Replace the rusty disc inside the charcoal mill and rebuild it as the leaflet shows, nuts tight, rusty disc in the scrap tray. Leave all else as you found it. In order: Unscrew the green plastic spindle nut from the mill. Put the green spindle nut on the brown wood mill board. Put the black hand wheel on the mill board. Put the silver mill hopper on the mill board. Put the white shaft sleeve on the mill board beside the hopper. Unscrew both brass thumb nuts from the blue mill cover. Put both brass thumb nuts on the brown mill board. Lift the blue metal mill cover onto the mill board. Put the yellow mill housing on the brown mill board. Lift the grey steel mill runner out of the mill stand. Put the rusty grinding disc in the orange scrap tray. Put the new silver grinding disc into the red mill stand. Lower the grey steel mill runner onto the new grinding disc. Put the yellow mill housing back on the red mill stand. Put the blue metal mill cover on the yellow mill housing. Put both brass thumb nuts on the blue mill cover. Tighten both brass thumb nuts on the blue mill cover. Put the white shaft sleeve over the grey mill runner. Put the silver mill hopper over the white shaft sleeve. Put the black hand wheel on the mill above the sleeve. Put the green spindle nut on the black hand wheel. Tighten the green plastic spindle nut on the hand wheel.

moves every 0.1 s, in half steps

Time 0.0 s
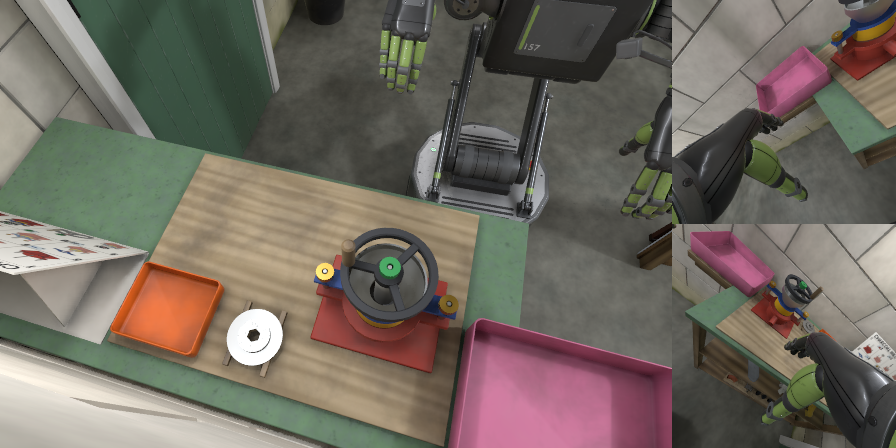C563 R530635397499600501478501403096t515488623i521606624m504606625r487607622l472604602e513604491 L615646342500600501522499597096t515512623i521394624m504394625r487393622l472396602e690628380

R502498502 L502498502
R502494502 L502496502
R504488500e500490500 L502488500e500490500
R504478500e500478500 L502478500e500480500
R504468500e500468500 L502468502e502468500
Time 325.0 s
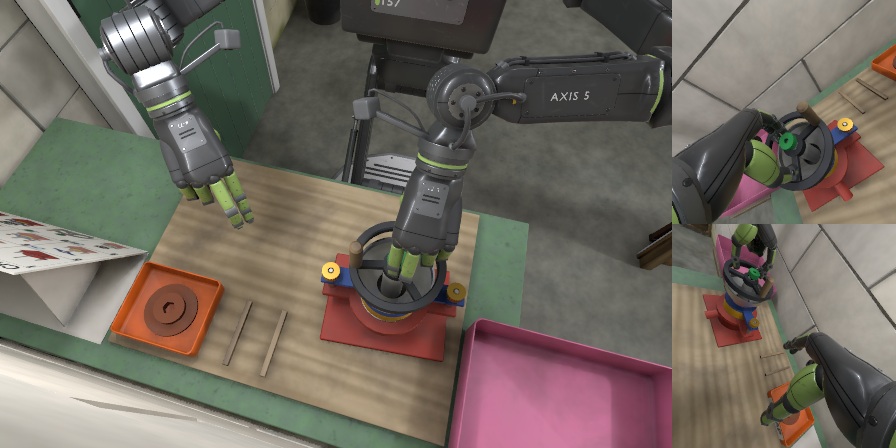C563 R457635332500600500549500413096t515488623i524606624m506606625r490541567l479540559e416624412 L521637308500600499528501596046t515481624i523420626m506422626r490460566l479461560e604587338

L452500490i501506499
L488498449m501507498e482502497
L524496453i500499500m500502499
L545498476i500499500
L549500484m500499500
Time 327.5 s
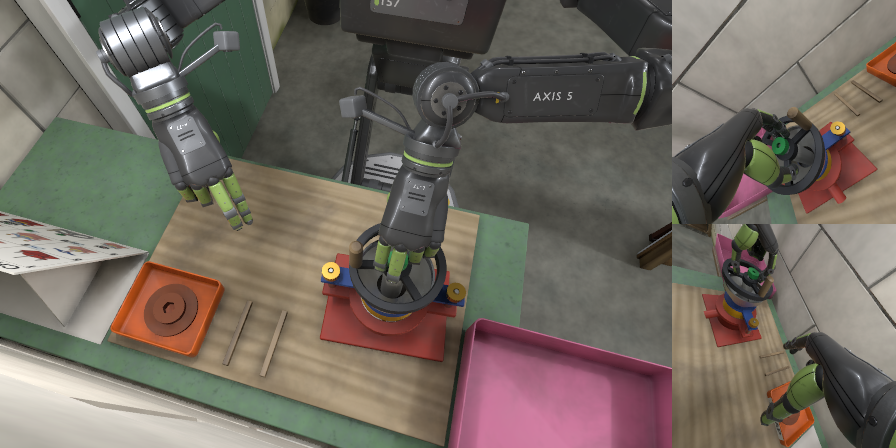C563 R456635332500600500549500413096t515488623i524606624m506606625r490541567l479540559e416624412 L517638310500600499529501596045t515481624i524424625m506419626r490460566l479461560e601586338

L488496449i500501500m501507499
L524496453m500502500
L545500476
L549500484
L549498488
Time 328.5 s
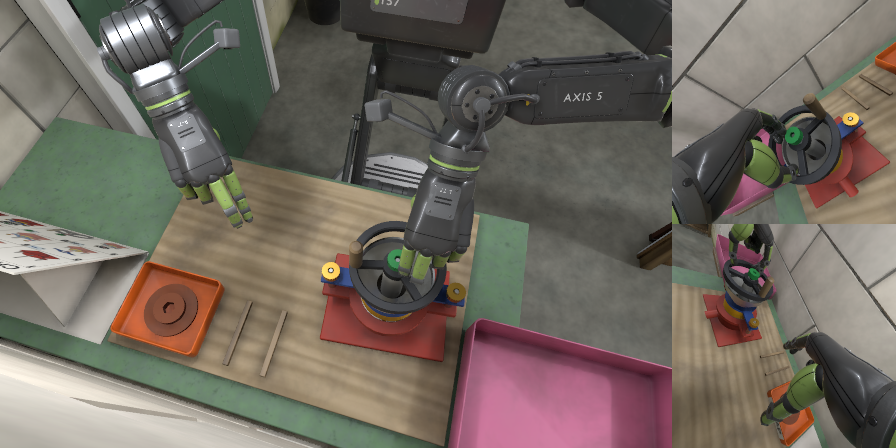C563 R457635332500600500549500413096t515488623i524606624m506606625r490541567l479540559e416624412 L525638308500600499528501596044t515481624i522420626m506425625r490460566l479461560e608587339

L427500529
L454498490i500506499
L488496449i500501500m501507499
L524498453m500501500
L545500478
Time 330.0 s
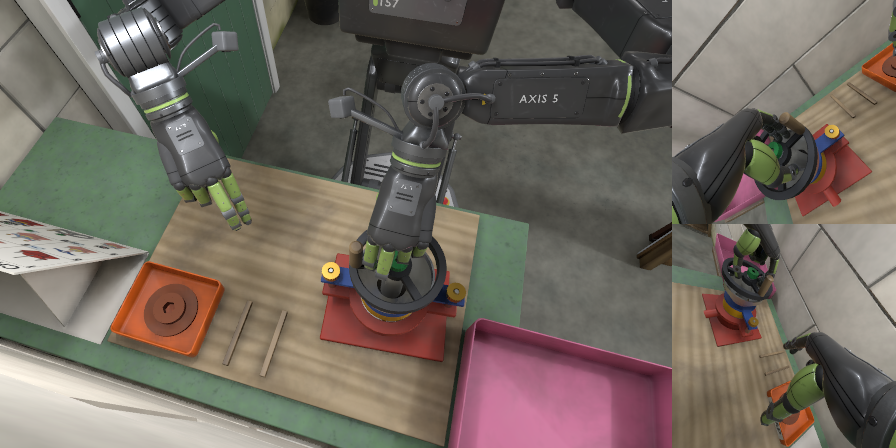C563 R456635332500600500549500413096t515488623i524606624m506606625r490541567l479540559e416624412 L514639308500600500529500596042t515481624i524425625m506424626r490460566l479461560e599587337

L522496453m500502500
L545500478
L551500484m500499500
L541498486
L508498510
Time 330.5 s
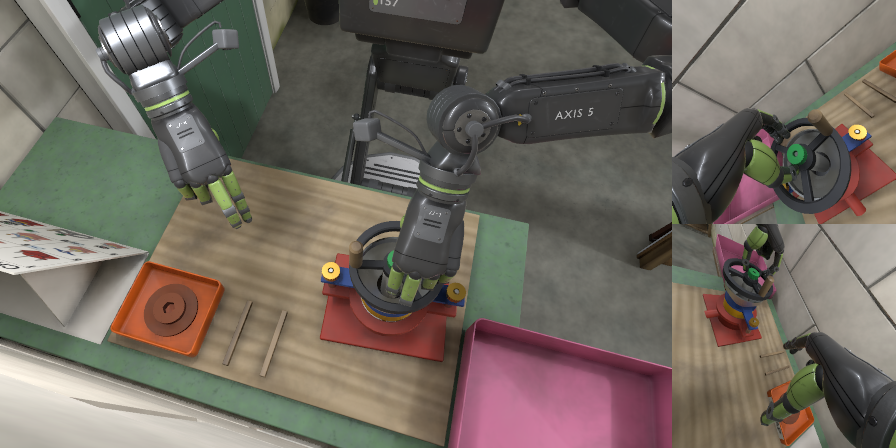C563 R456635332500600500549500413096t515488623i524606624m506606625r490541567l479540559e416624412 L523638300499600499529501596042t515482624i524425625m506425625r490460566l479461560e606588338

L482498535
L483498529
hold
L502498504
hold
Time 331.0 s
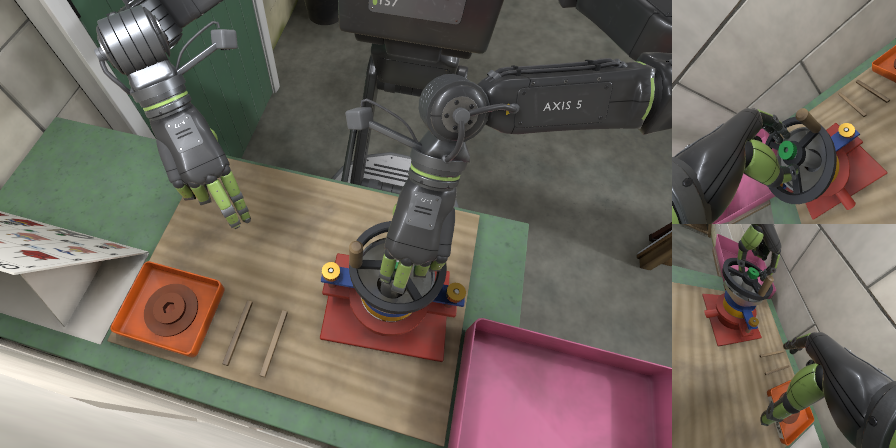C563 R456635332500600500549500413096t515488623i524606624m506606625r490541567l479540559e416624412 L520638305500600499529501596042t515482624i524425625m506425625r490460566l479461560e605588338

hold
hold
hold
hold
L538496512
L561496521e557496515
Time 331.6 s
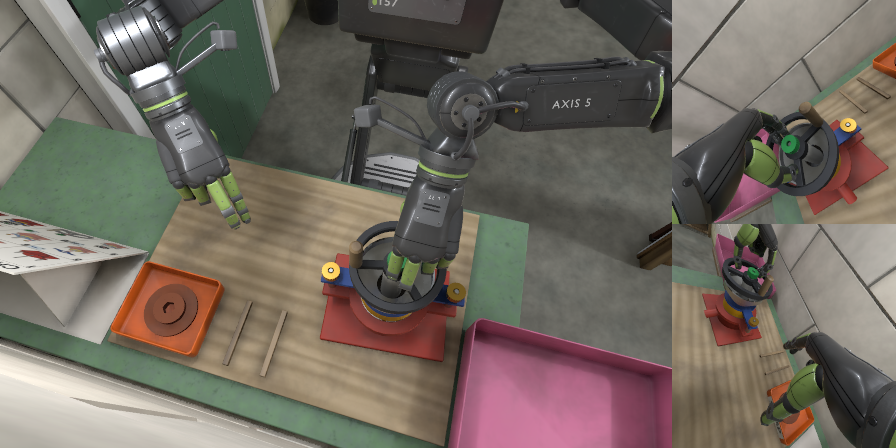C563 R455635332500600500549500413096t515488623i524606624m506606625r490541567l479540559e416624412 L525638306500600499529501596043t515482624i524424626m506425625r490460566l479461560e607588338

L521496519
L461498514
L429498523
L423498531i501505500
L450498494i501507499
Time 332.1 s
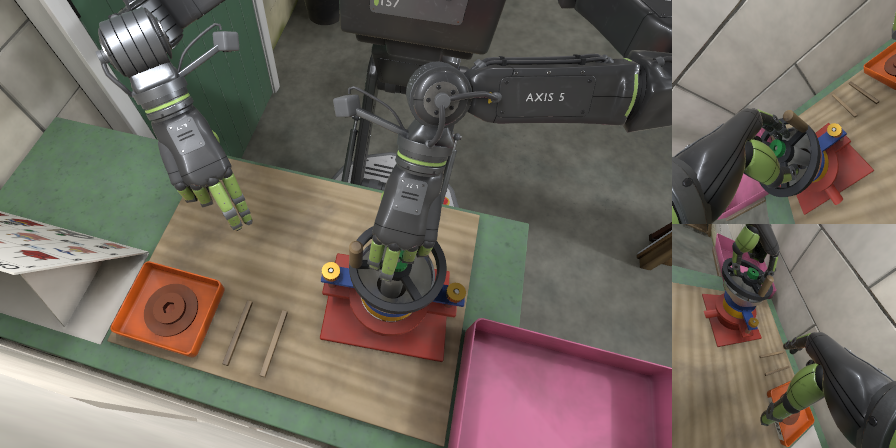C563 R456635332500600500549500413096t515488623i524606624m506606625r490541567l479540559e416624412 L515638310500600500529500596043t515481624i524425626m506422626r490460566l479461560e601587337

L484498449i500502500m500507499e480502497
L522498449i500499500m500502500
L543498476
L549498486
L547498486
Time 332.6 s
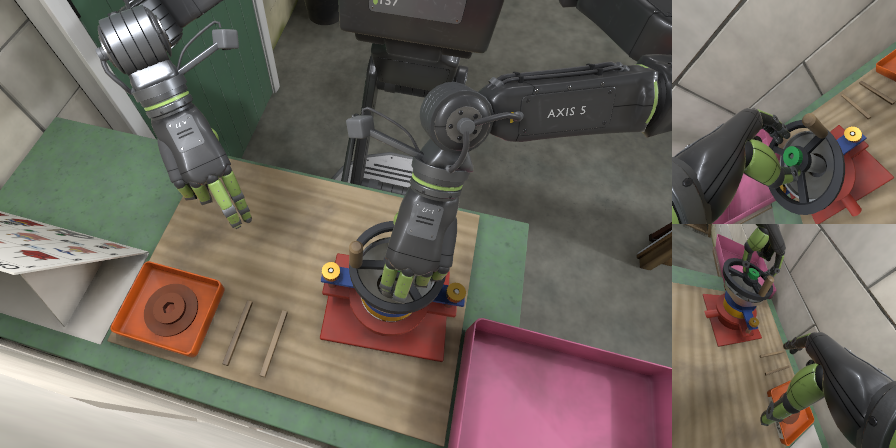C563 R456635332500600500549500413096t515488623i524606624m506606625r490541567l479540559e416624412 L522638301500600500529500596044t516484625i524425625m506425626r490460566l479461560e604588338

L549498516
L544500552
L500498548e502492502
L453498526
L429498525
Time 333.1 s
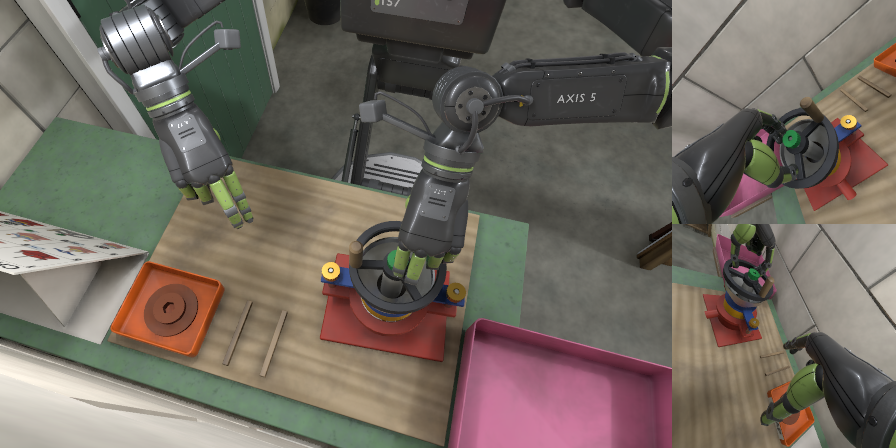C563 R457635332500600500549500413096t515488623i524606624m506606625r490541567l479540559e416624412 L522638308499600499528501596044t515482624i523419626m506425626r490460566l479461560e608587339

L427498531i501505500
L452498494i501506499
L486496449i500501500m500506498
L520496451m500501499e510504500
L543500476e534498506
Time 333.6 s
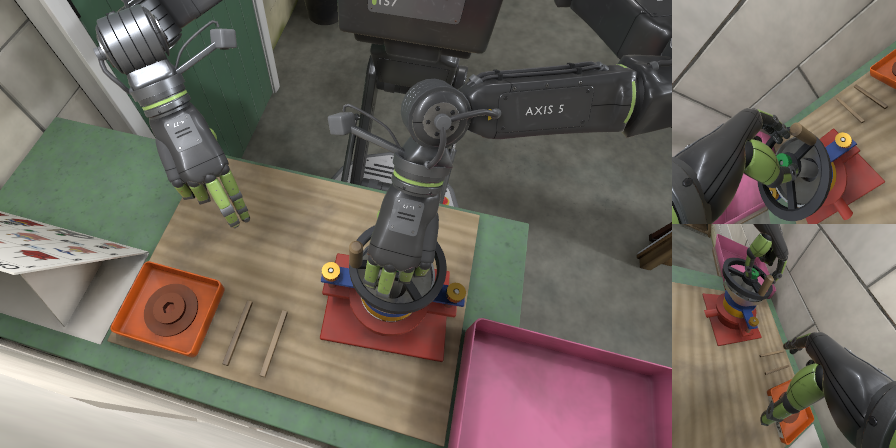C563 R456635333500600500549499413096t515488623i524606624m506606625r490541567l479540559e415624412 L516638302500600500529500596042t516482624i524425626m506426625r490460566l479461560e600588337

L549500484
L543498484
L514498507
L485500533500496500500
L483498531500470500500
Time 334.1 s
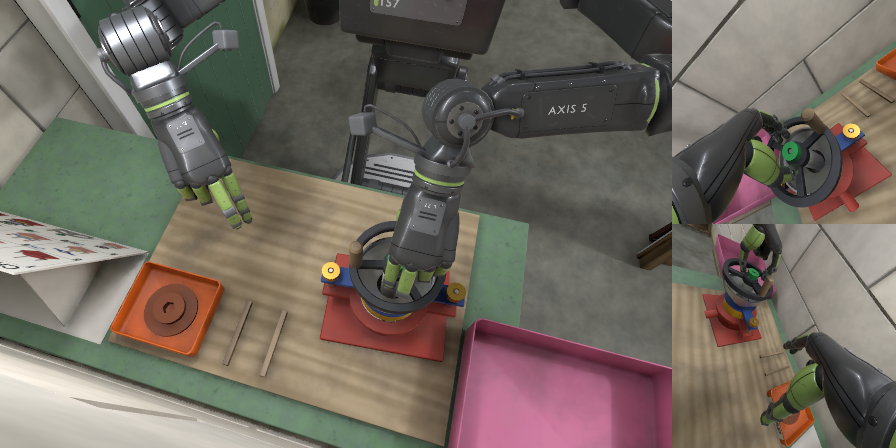C563 R456635332500600500549500413096t515488623i524606624m506606625r490541567l479540559e416624412 L521639304499600500526500597042t515482624i524425626m506425625r490460566l479461560e605588338

L491496514498444500500
L500496502498432500500e436490493
L502498500500436500500
L502498502500458500500
hold
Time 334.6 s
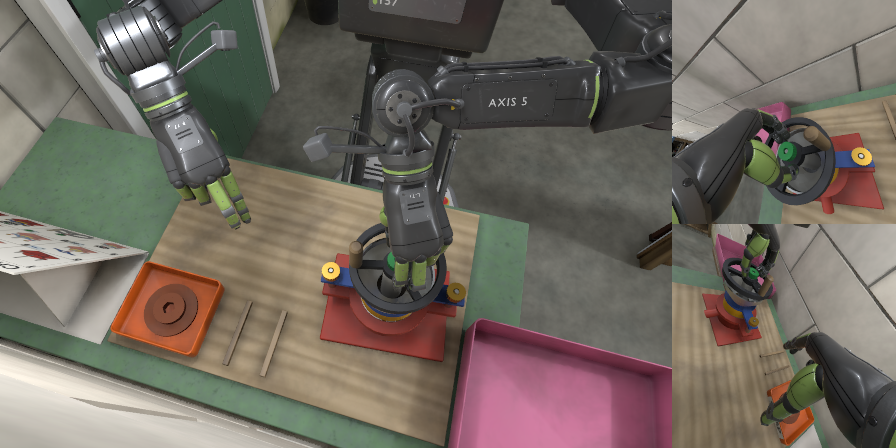C563 R456635332500600500549500413096t515488623i524606624m506606625r490541567l479540559e416623412 L520638305500600499477501597042t515482624i524425626m506425625r490460566l479461560e591586337

hold
hold
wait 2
L502498500
hold
Lt500495500i500506500m500504501
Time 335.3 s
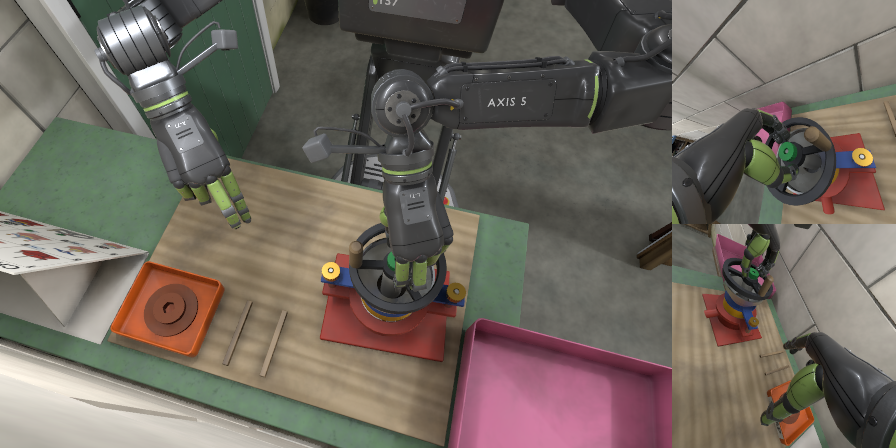C563 R456635332500600500549500413096t515488623i524606624m506606625r490541567l479540559e416623412 L520638305500600499477501597042t515482624i524425626m506425625r490460566l479461560e591586337

hold
Lt500495500i500506500m500505500
Lt500496500i500506500m500506500
Lt500496500i500506500m500506500
Lt500496500i500506500m500505500
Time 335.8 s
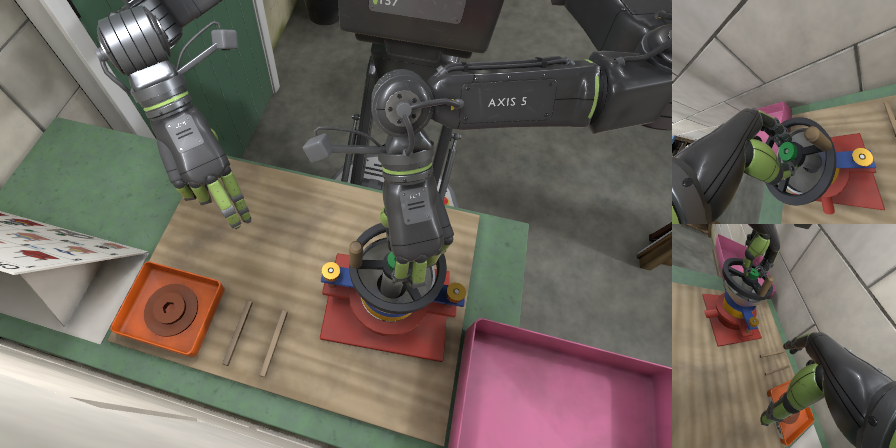C563 R456635332500600500549500413096t515488623i524606624m506606625r490541567l479540559e416623412 L520638305500600499477501597026t515475624i524434626m506433626r490460566l479461560e591586337

Lt500496500i500506500m500506500
Lt500501500i500501500m500506500
Lt500499500i500503499m500501500
Lt501486496i499509497m500505497r500500499l500500499
Lt503473491i498515495m499511494r500500497l501500497
Lt503470489i497517494m499513493
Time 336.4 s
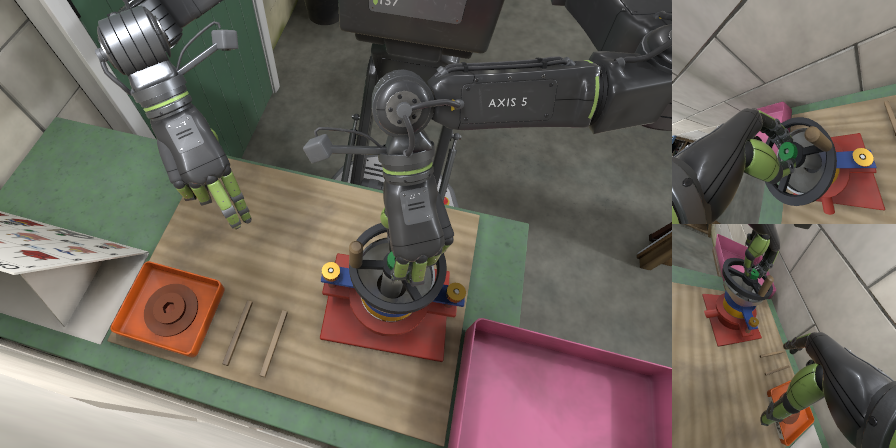C563 R456635332500600500549500413096t515488623i524606624m506606625r490541567l479540559e416623412 L520638305500600499477501597020t515472624i525437626m506438625r490460564l479461558e591586337

L502496502500510500500m499513494r500500497l501499497
L502496502500526500500i497518494r500500497l501500497
L502496502500538500500t504470488i497519493m500513494r500500497
L502498502500542500500t503467487i496520493m500513494r500500497l500500498e536498504
L502498502500536500500r500500497l500500498
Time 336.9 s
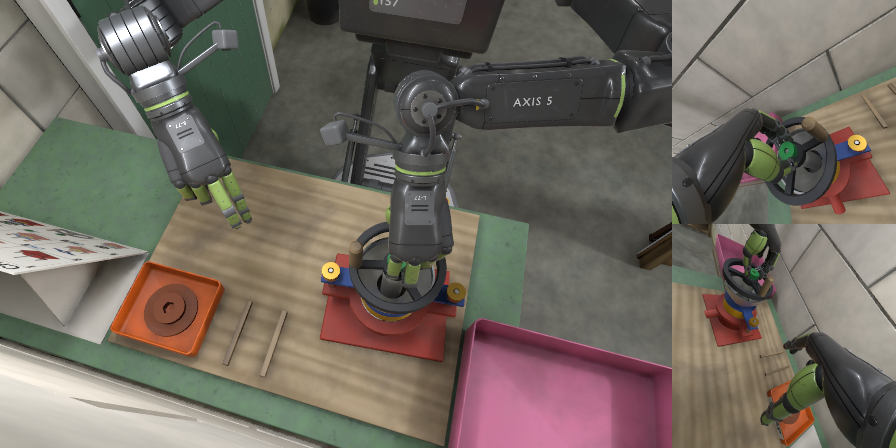C563 R456635332500600500549500413096t515488623i524606624m506606625r490541567l479540559e416624412 L520638305500600499505501600018t518471624i524437626m505439624r490460560l479461554e597586337

L502496502500524500500t500468487l500500498
L502498502500516500500i497521492r500499498l500499498
L502498502500514500500
L500498502500514500500t497469487r499499498
L500498502500514502500
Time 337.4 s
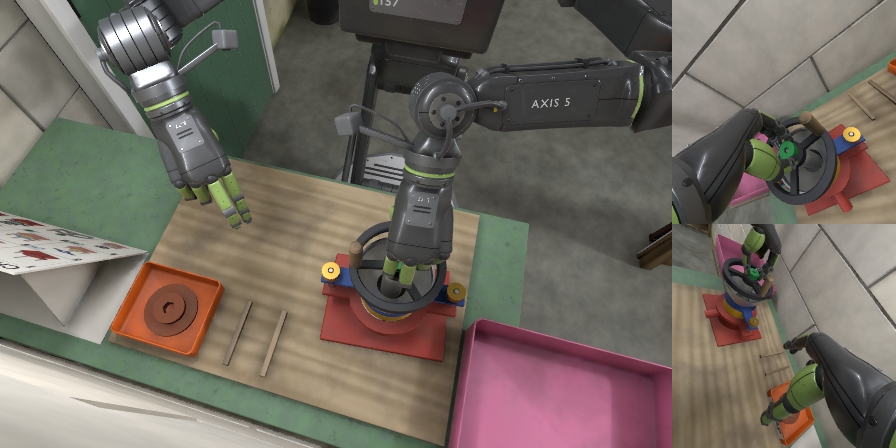C563 R456635332500600500549500413096t515488623i524606624m506606625r490541567l479540559e416624412 L520638305500600499519501598017t519470624i525437626m505439624r490459557l479460552e601587338

L500498502500516502500t496469487r499499499l500499499
L500498502500516500500
L502498502500500500500
Lt495469487r500498499
hold
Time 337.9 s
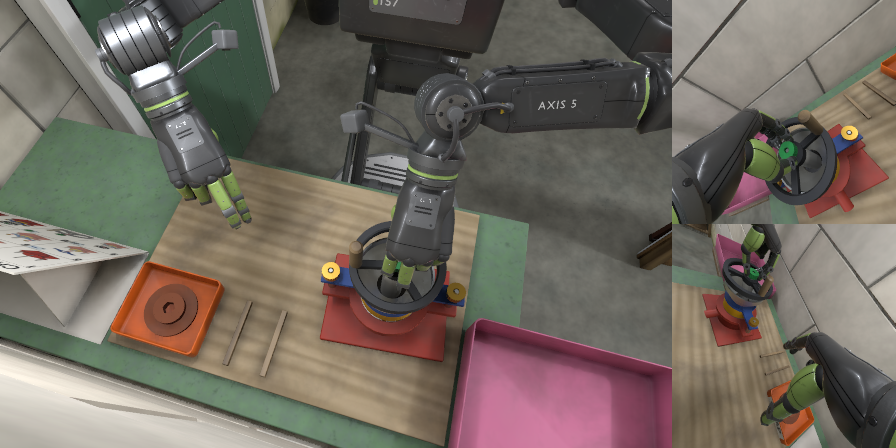C563 R456635332500600500549500413096t515488623i524606624m506606625r490541567l479540559e416624412 L520638305499600499523501597017t518471624i525437626m505439624r490458556l478459551e603588338

hold
hold
L500498502500504500500
L500498502500516500500t495469487
L502498502500530500500
L502498502500536500500
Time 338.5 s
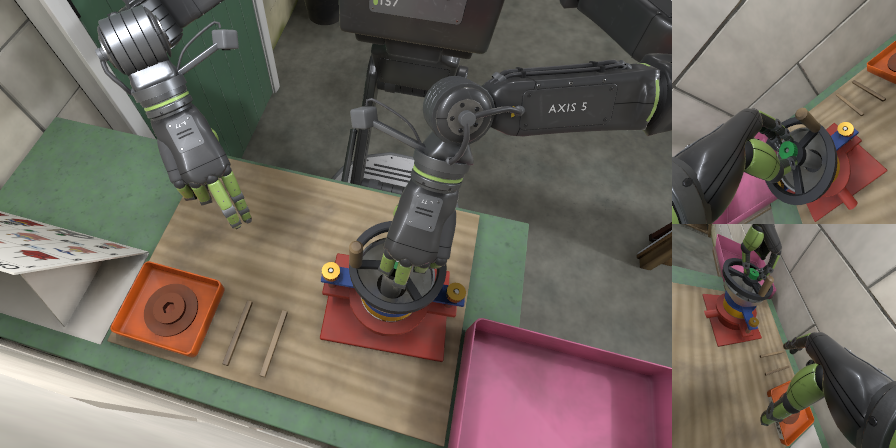C563 R456635332500600500549500413096t515488623i524606624m506606625r490541567l479540559e416624412 L520638305500600499536501593017t519470624i525437626m505439624r490457556l478459551e605588338

L502498502500536500500t493469487
L502498502500524500500
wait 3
Lt492469486m501512495
L500498504
hold
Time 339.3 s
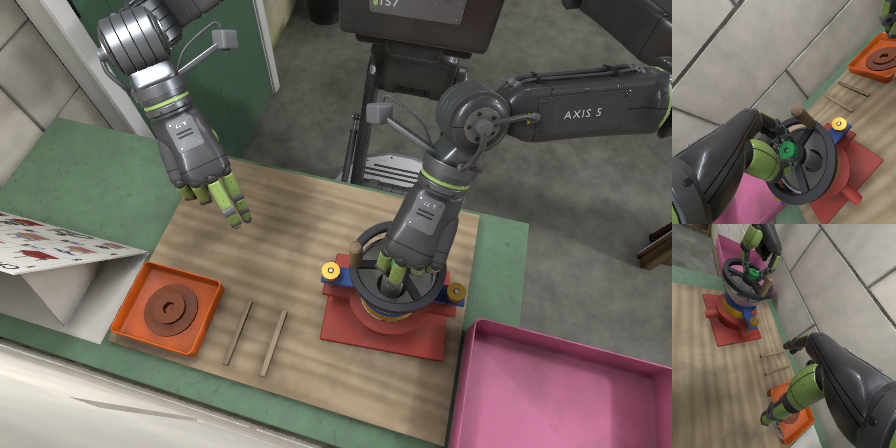C563 R456635332500600500549500413096t515488623i524606624m506606625r490541567l479540559e416624412 L520638304500600499548501588018t518470624i525437626m505439625r490457556l478459551e609590339

hold
Lt495484495i497511497m500506498
L500494504t501500500i500501500m500501500
L500476504t500502500i500498500m500498500
L500456504t500504500i500496500m500496500
L506432506t499509500i500489499m500490499r500501502l500501501e504468506
L520424509t498520500i499479499m500478500r500503503l501503503e514462511
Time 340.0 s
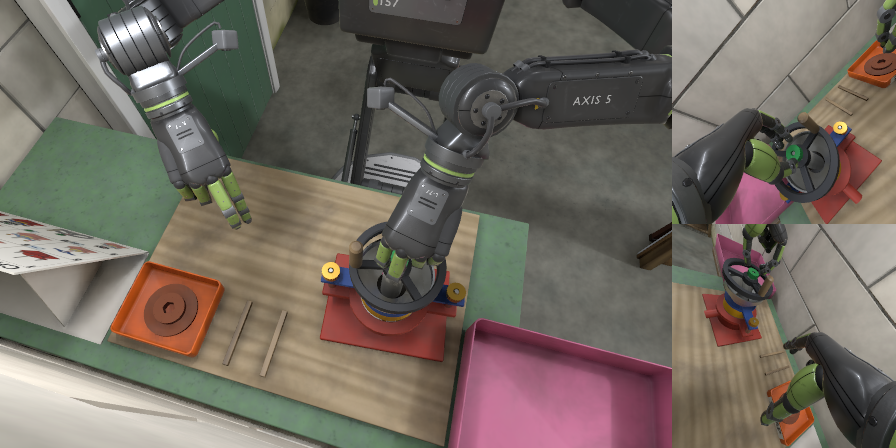C563 R456635332500600500549500413096t515488623i524606624m506606625r490541567l479540559e416624412 L520630305499600499549501587028t518475624i525431626m505434625r490457556l478459551e609586339

L543438514t498529500i499471499m501469500r500501505l500502505e535474516
L565462523t499531498i498472499m501467500r500501503e559486523
L587480528t499521498r500499505l500500502
L601492532500502500500i499491498r500501505l501499503
L604498537502502498500i500497499
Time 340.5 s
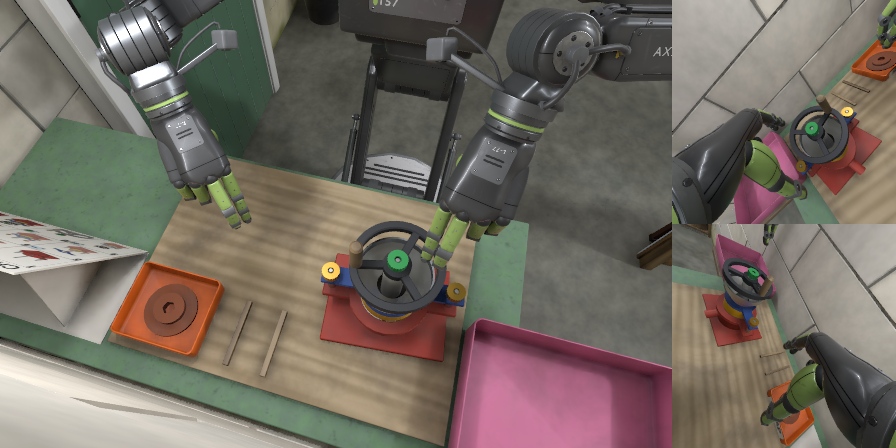C563 R456635332500600500549500413096t515488623i524606624m506606625r490541567l479540559e416624412 L538621311499600499549502587096t515511623i524396625m506395625r490459563l478461556e626583347

L602498537502502498500t500501500r500501503l500500503
L593498534
L579500530
L557498521502502498500l501500501
L537498514
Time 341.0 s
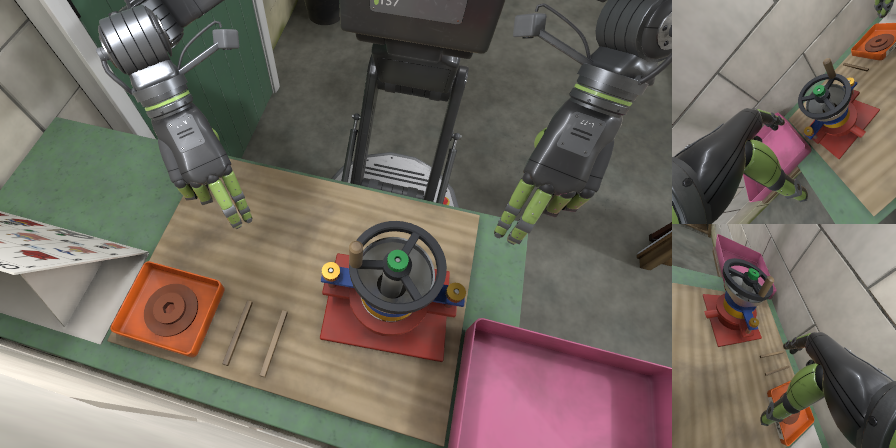C563 R456635332500600500549500413096t515488623i524606624m506606625r490541567l479540559e416624412 L561621319500600499550501586096t515512623i524394624m506394625r490460566l478461559e646588361

L520498509
L506498504
hold
hold
hold
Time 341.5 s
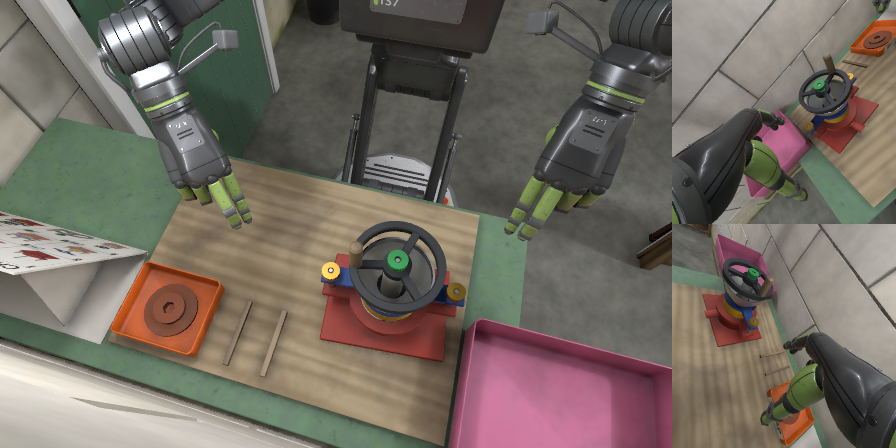C563 R456635332500600500549500413096t515488623i524606624m506606625r490541567l479540559e416624412 L563621320500600500551500586096t515512623i524394624m506394625r490460566l479461560e648588363

hold
hold
hold
hold
hold
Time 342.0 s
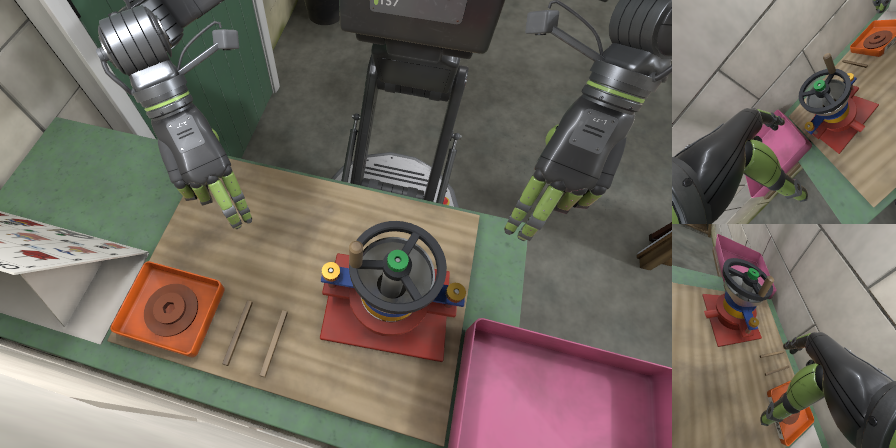C563 R456635332500600500549500413096t515488623i524606624m506606625r490541567l479540559e416624412 L563621320500600500551500586096t515512623i524394624m506394625r490460566l479461560e648588362

hold
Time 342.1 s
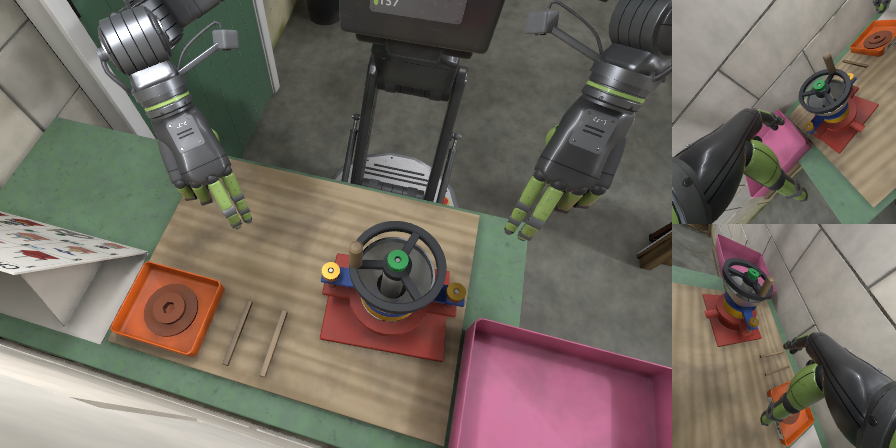C563 R456635332500600500549500413096t515488623i524606624m506606625r490541567l479540559e416624412 L563621320500600500551500586096t515512623i524394624m506394625r490460566l479461560e648588362

hold
hold
hold
hold
hold
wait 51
done
